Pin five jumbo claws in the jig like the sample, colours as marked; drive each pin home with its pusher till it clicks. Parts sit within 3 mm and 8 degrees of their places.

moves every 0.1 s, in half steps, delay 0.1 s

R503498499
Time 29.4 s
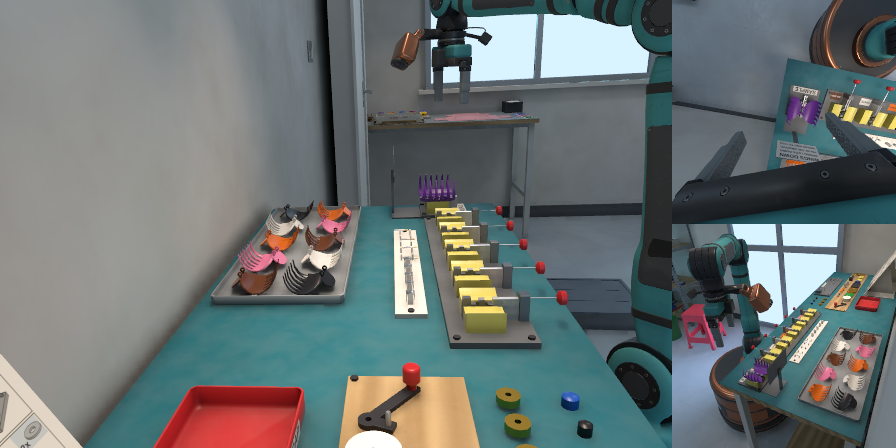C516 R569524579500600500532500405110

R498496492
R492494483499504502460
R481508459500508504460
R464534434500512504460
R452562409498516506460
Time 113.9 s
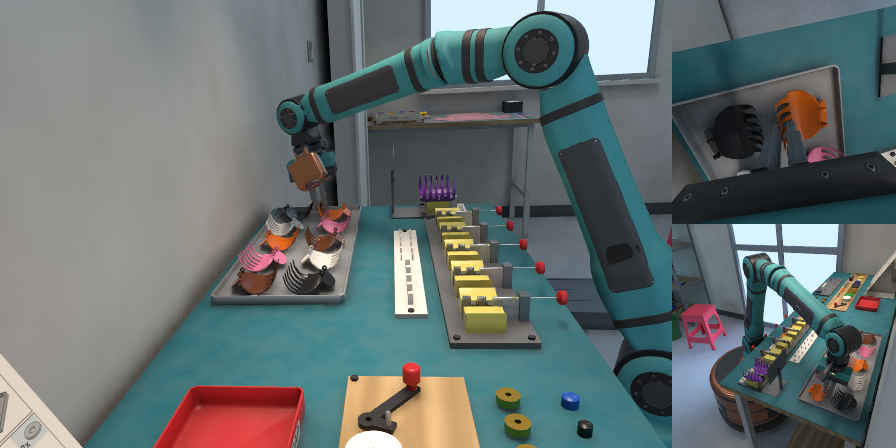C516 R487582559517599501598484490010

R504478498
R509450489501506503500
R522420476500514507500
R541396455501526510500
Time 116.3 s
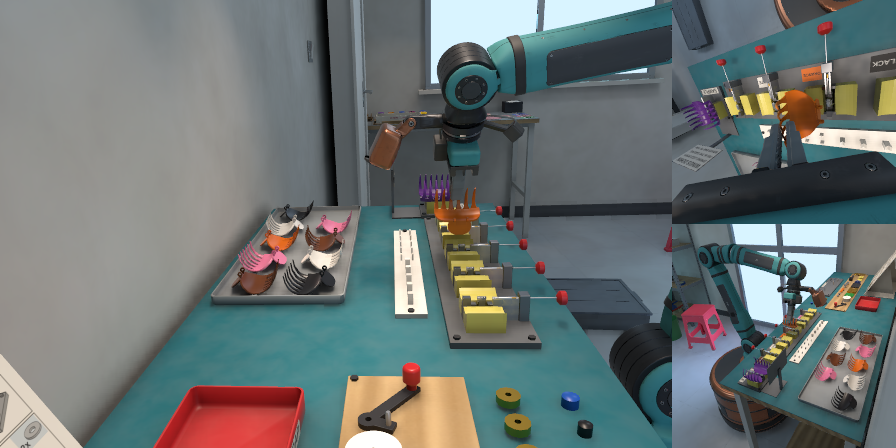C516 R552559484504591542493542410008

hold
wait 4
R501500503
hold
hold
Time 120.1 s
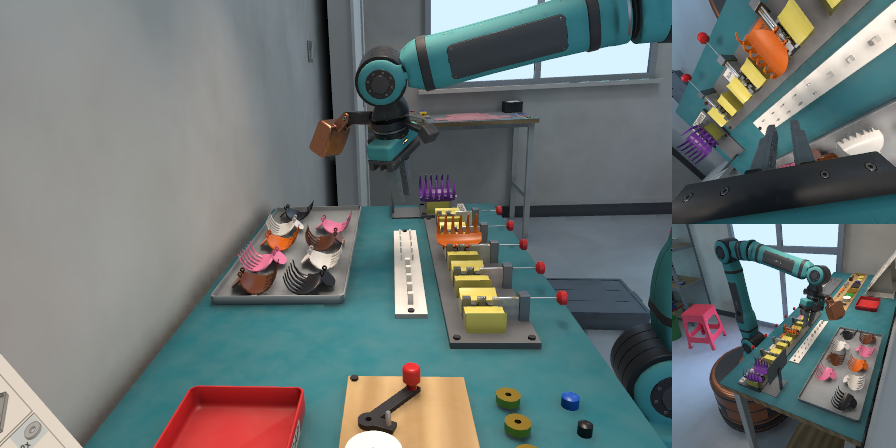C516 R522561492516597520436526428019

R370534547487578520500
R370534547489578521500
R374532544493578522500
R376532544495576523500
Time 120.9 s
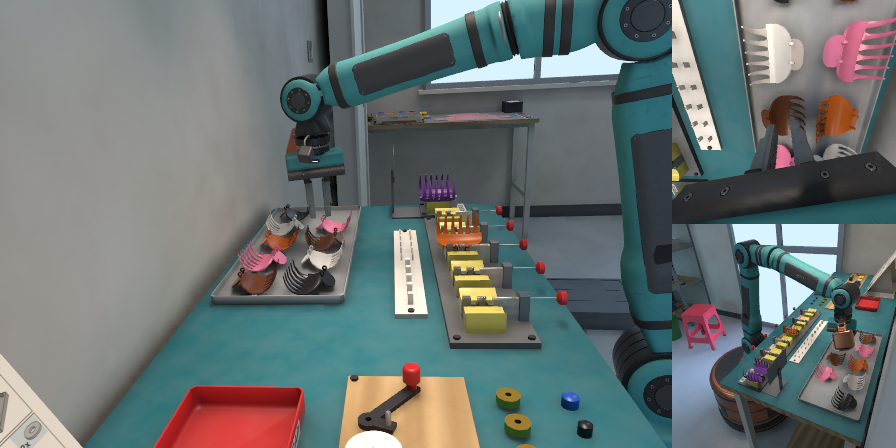C516 R485572506503600503400503495019

R476518508500516507500
R489510502
hold
hold
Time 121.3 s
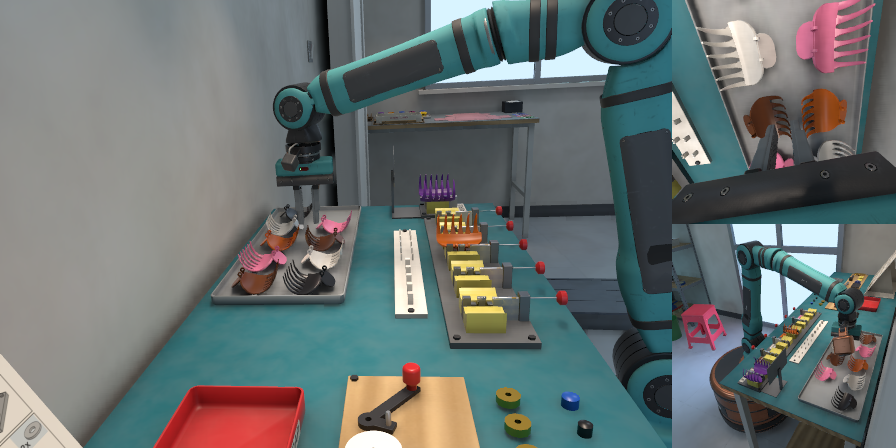C516 R481575507500600503400500502019

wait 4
R504496498
hold
hold
R503514499
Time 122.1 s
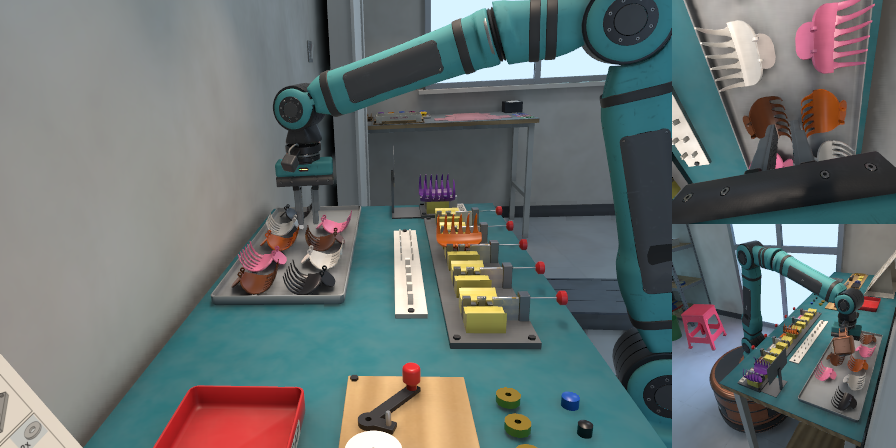C516 R481575507500600503400500502019

R501530498500502500500
R501540498
R503538499
R503528499
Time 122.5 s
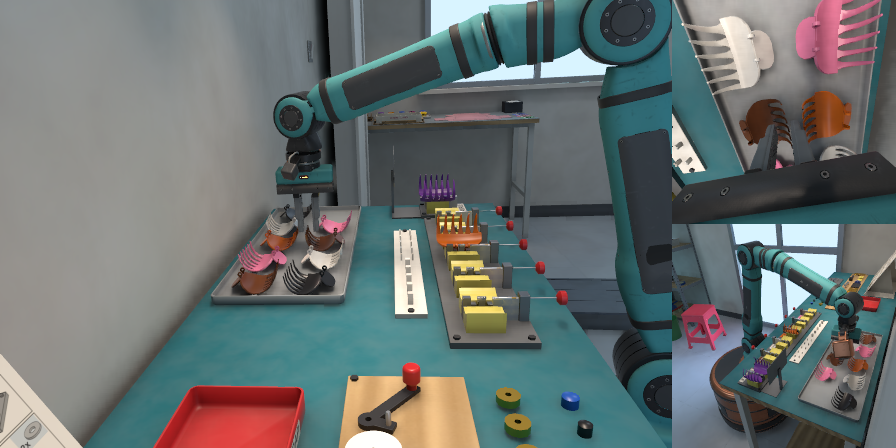C516 R481580507500600503400500503019

R503516499
hold
hold
hold
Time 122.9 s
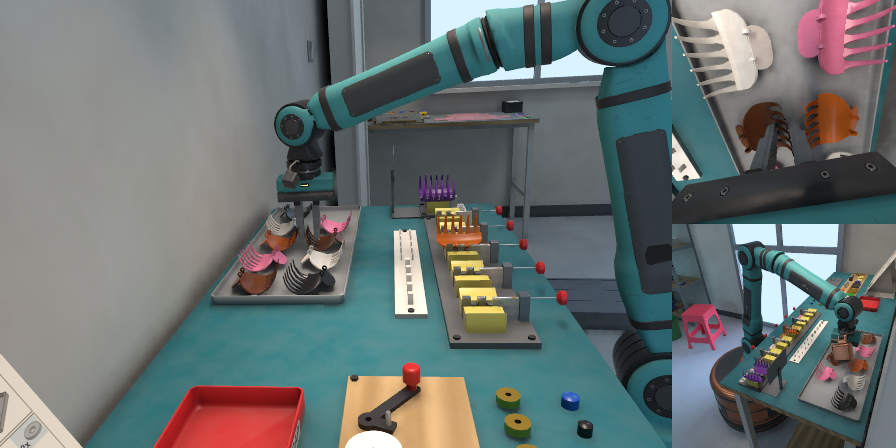C516 R481583507500600503400500503019

R503498499500500500481
hold
hold
hold
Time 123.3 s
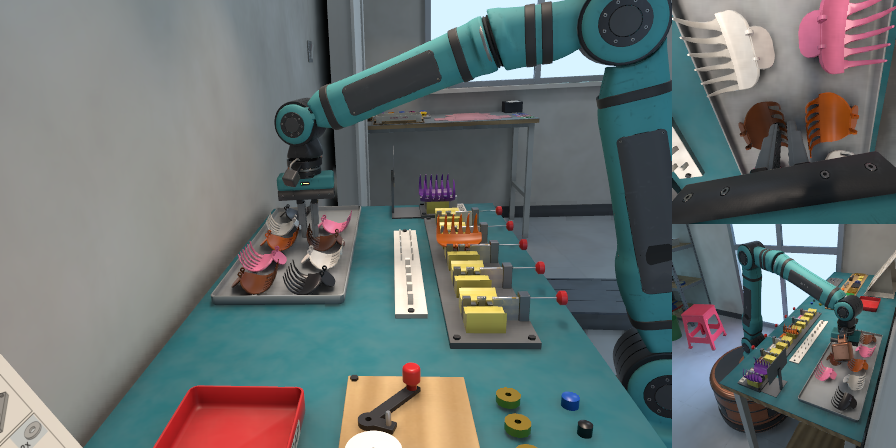C516 R482582507501600503400501503010

R500502500
R501490498
R501470498
R504434498501498503500
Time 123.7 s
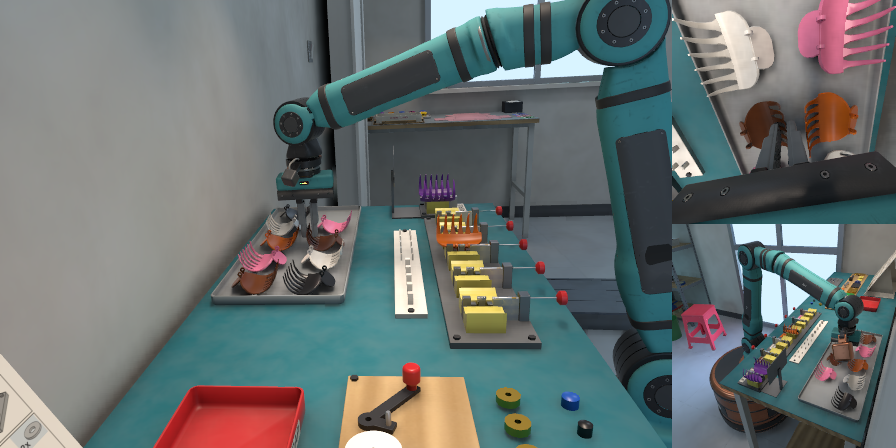C516 R481581507501600503400501503010

R512398500501494503500
R538378503498478506500
R569378507498462511500
R605400511496442517500
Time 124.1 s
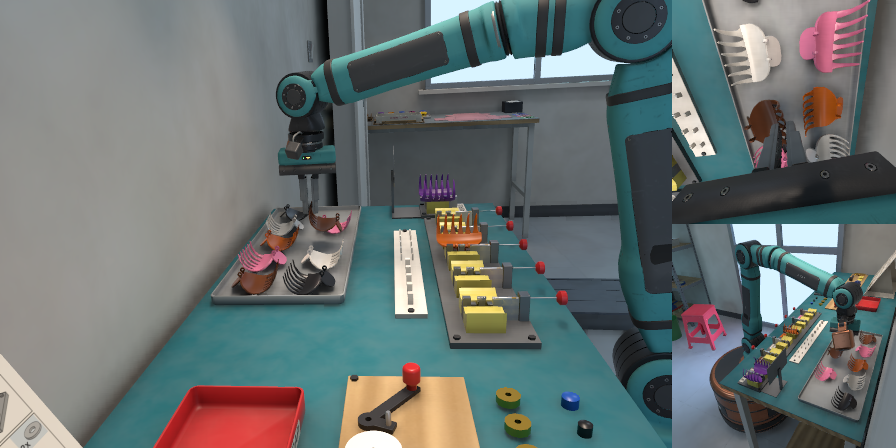C516 R486564507498600502400498494008

R629426514496430521500
R641456515492422523500
R647474516489418524500
R649488516486416522500
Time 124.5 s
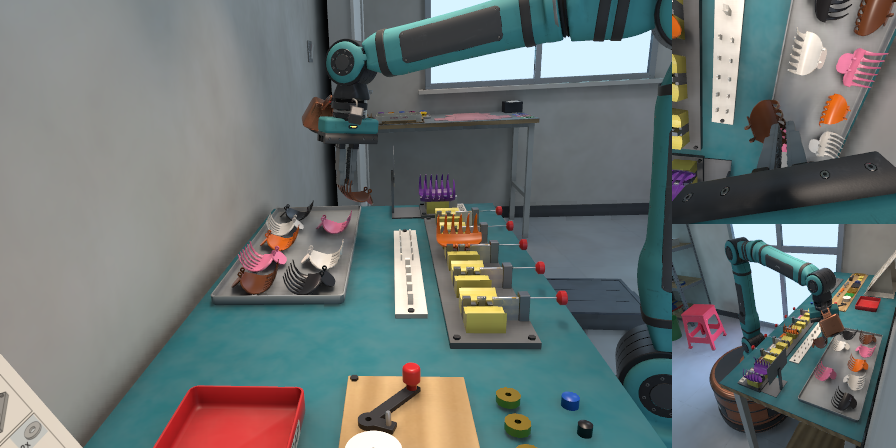C516 R506555510486599495412485455008

R651496517484414521500
R651500517482414517500
R649502516480414516500
R648504515480416513500
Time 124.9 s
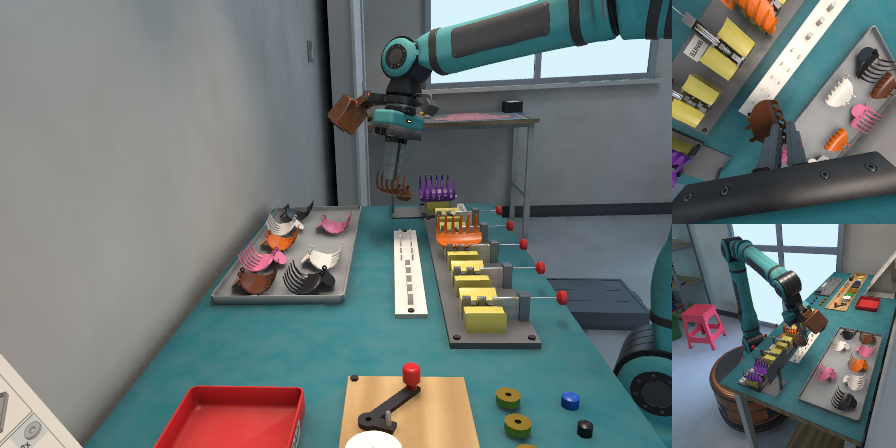C516 R530555512482596478444472422008

R643504514477418509500
R630506513480426506500
R609510511481438504500
R577516510487456501500
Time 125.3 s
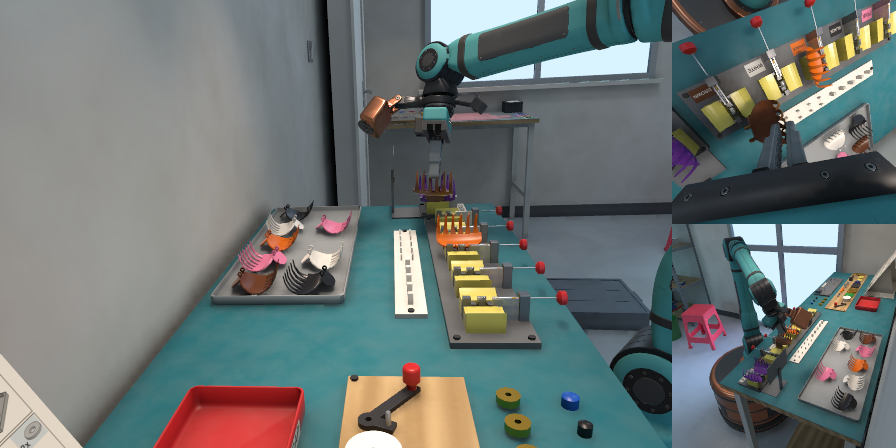C516 R551556514490592461481460410008

R549518505491474499500
R525516502
R512508500498494499500
hold
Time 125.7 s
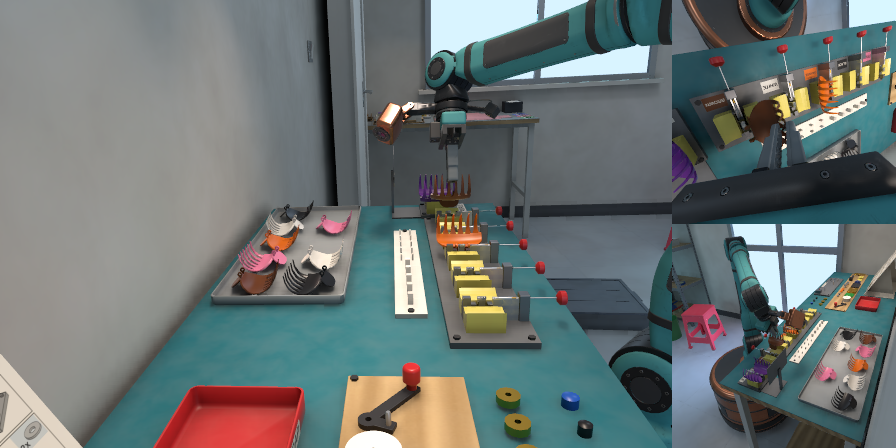C516 R557559515495590457491457410008

R503498499
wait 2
R502506501
R501514503497498501500
R502530504
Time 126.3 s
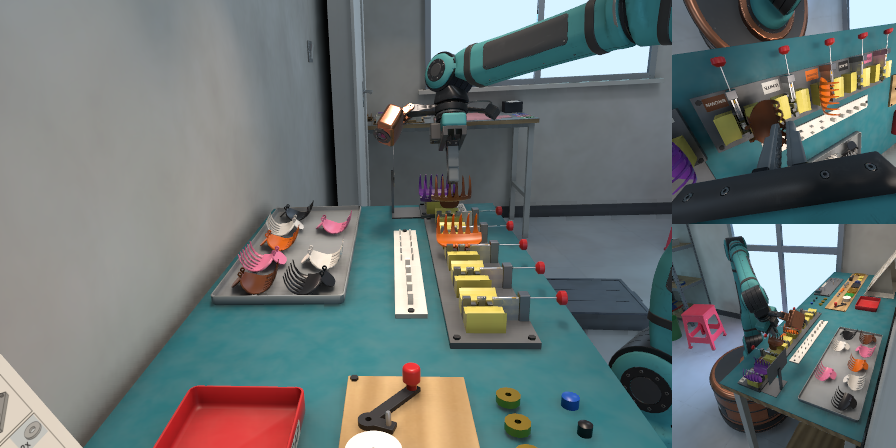C516 R557560515495590457492456410008

R502540504
R503544502
R503538502
R502528501
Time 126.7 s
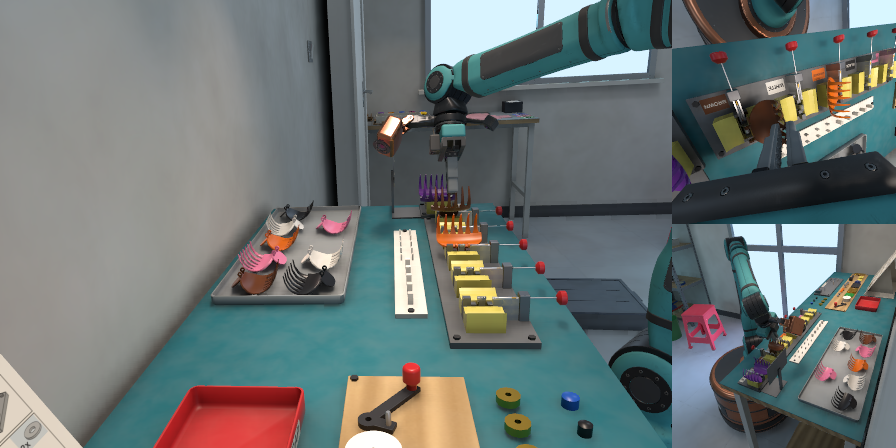C516 R557567516495589456492455411008

R502518501
hold
hold
hold
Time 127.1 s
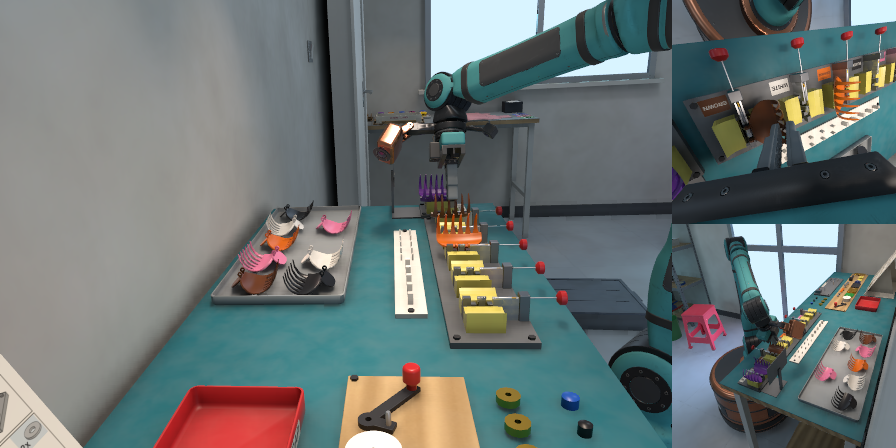C516 R557569516495590456492456411008

hold
R503498499500500500510
R503498499500500500507
hold
hold
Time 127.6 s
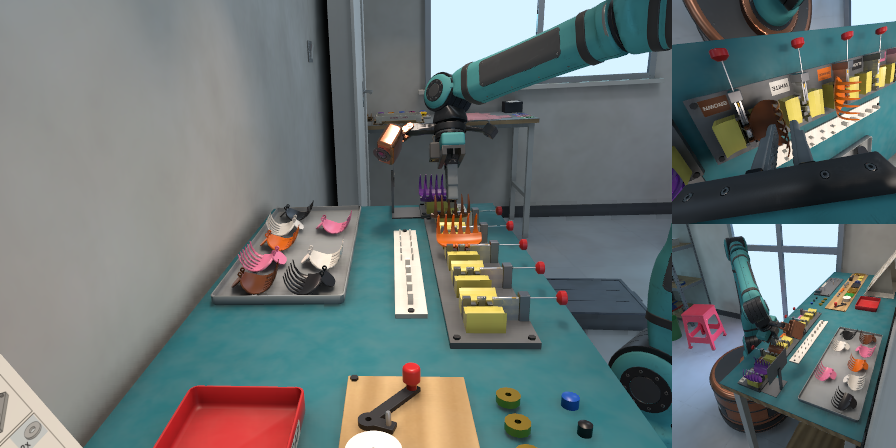C516 R557569516495590456492455411015

R503490499
R502476504
R487466508503492499500
R460464514507480500500
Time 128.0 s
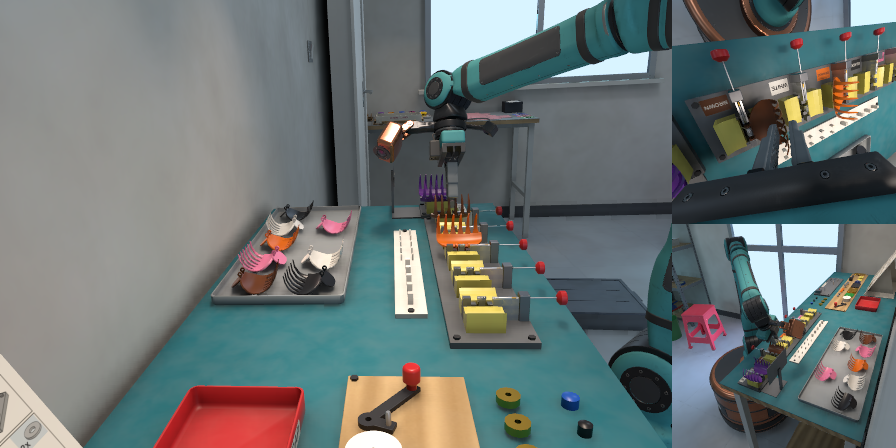C516 R557567517496590456493456411015

R421474518514462500504
R389488521519448500500
R369500522522436502500
R359508523523432505500
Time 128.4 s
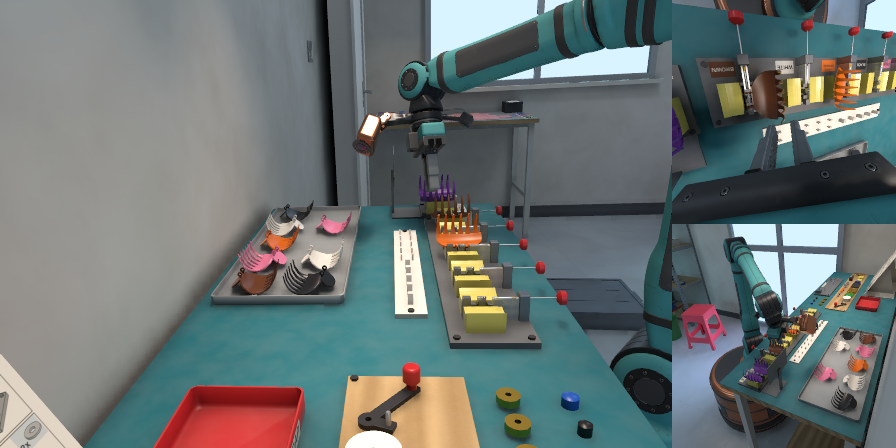C516 R542564520506593464515464408019

R354512522523430508500
R352512523522430510500
R352512523521428511500
R352510523520428513500
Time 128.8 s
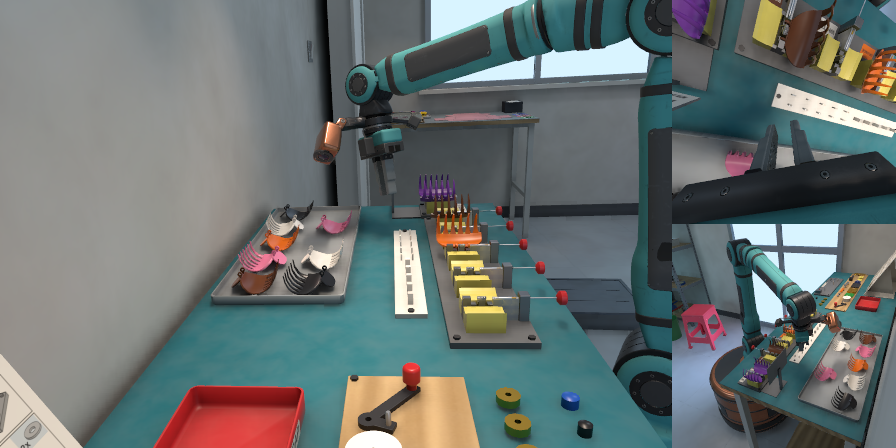C516 R518566525513597480551476417019

R352510523521428516500
R353510524519430519500
R353512524517430521500
R353512524515428521500
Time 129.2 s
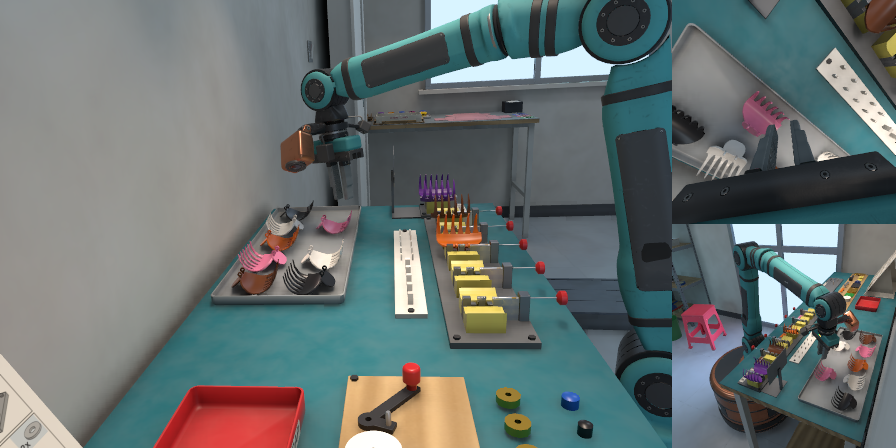C516 R494569529509599495581490442019

R354512522512430522500
R357510522511430524500
R369512522509436523500
R387514520506444520500
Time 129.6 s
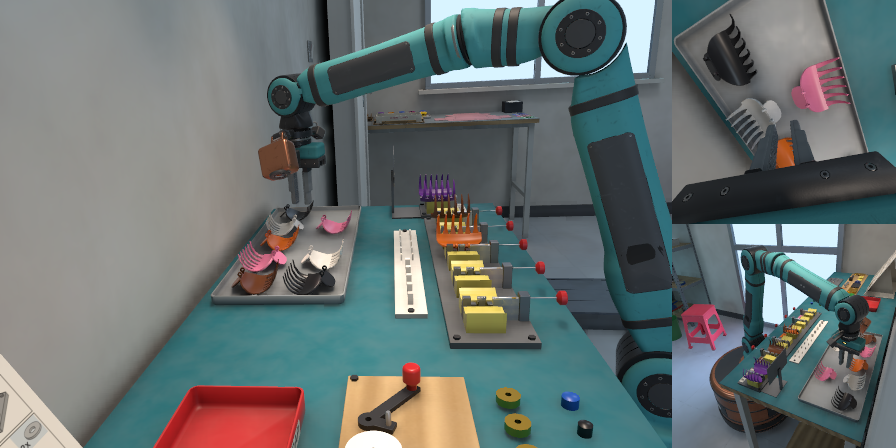C516 R471571533498600503597503477019

R414518516504458517500
R444520509502472511500
R468514505502484508500
R487508501
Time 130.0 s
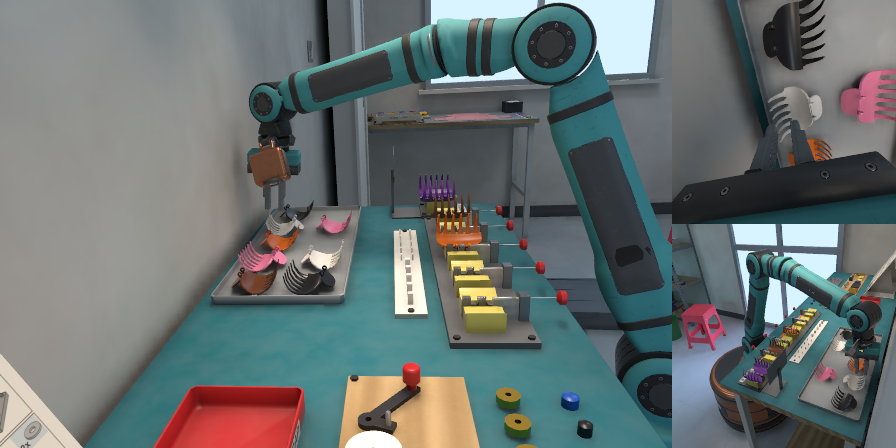C516 R460574535490599503599510497019

hold
hold
R501498498500500500500
hold
hold
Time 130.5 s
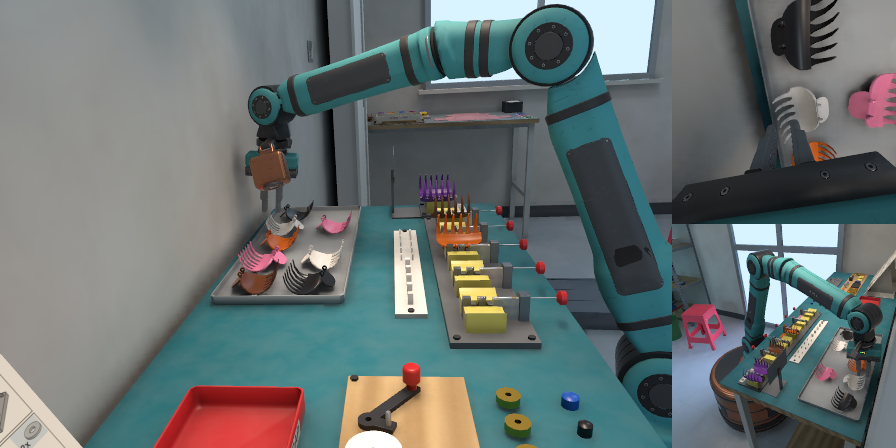C516 R459575535489599503599511498019

R503504499
R500514500
R499526502498500499500
R497536501
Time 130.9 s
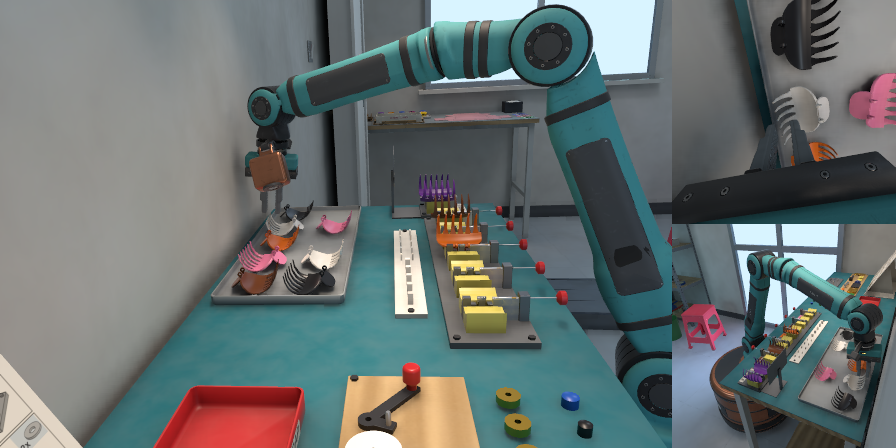C516 R459576535490599503599510498019

R497534501
R500526500
R501516498
R503508499
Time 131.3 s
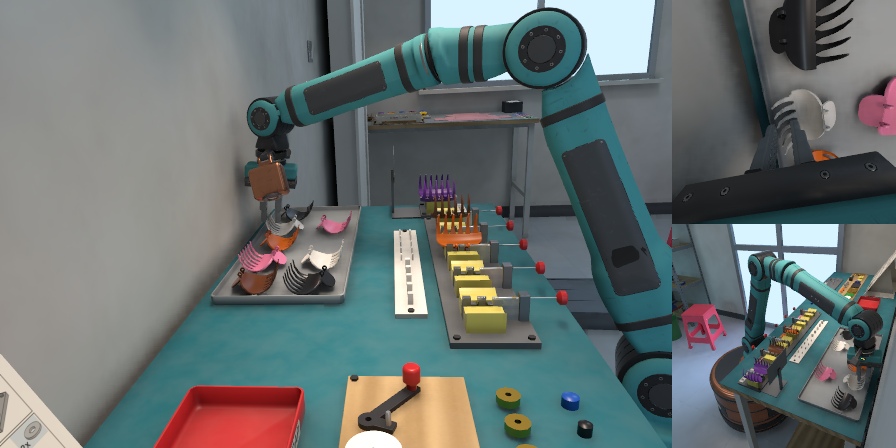C516 R458582535490599503599510498019

hold
hold
R501498498
hold
hold
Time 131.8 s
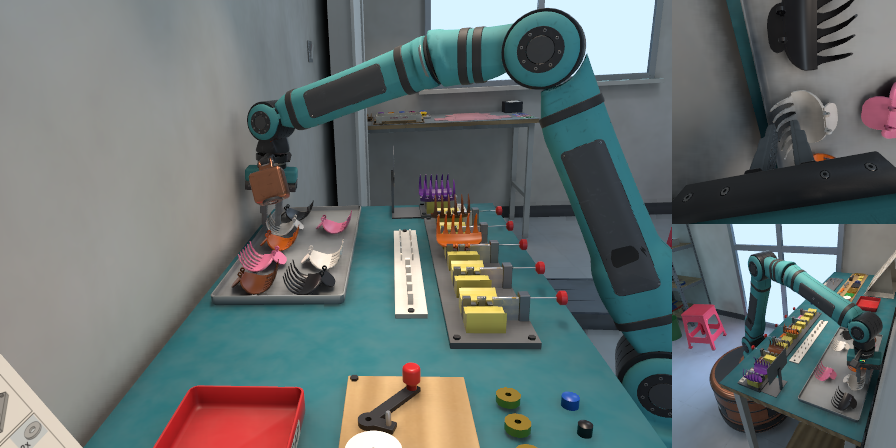C516 R458583535490599503599510498019

R503496499500500500481
R503496499
hold
hold
R498500499
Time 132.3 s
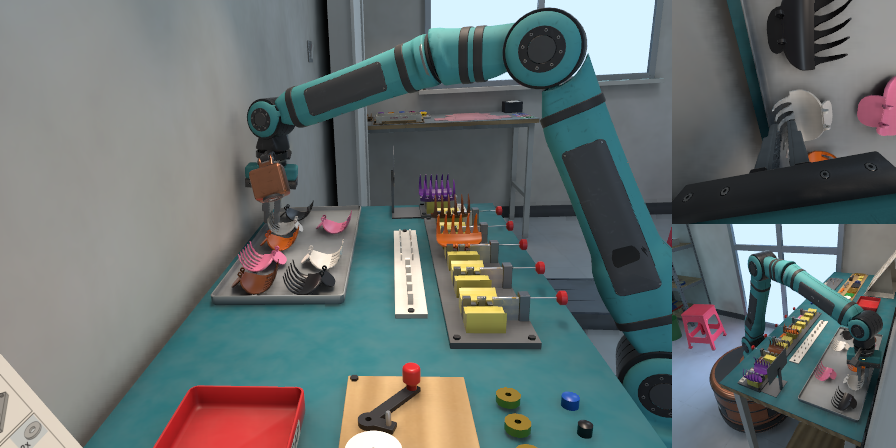C516 R458582535491600502600509498012

R500486500
R500456500
R503418499
R520390494501508506500
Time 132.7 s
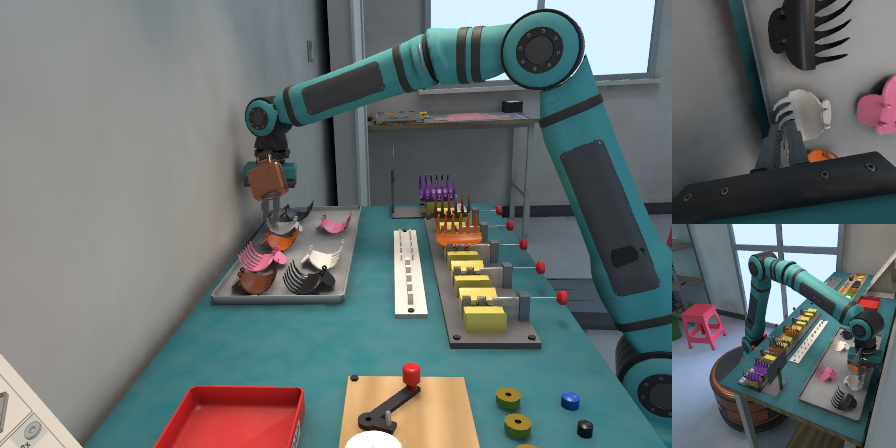C516 R458579535491600502600509498010

R549376487503522507500
R582386480502538508500
R611408472501552513500
R631436468503562514500
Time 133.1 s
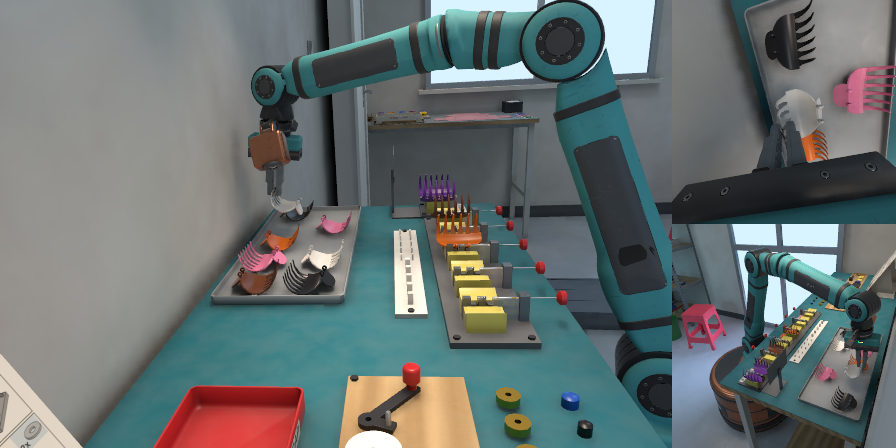C516 R465561533488599505598512485008

R643458464505568515500
R648476463506570513500
R650488464507570514500
R650496464508570513500
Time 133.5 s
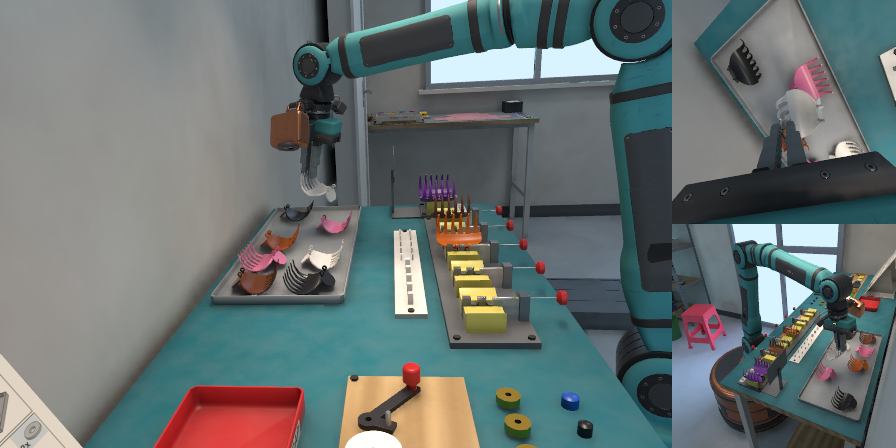C516 R487554528483598513585521451008

R653500463508572513500
R651502462511572512500
R651502462512572510500
R650502464513570509500
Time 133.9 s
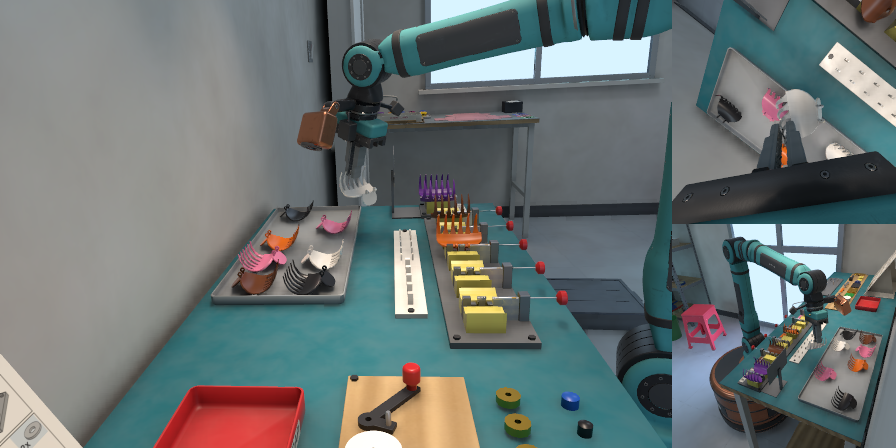C516 R511555522484596524558529424008

R650502464515570507500
R650502464515570507500
R647502464514570504500
R636504467512566503500
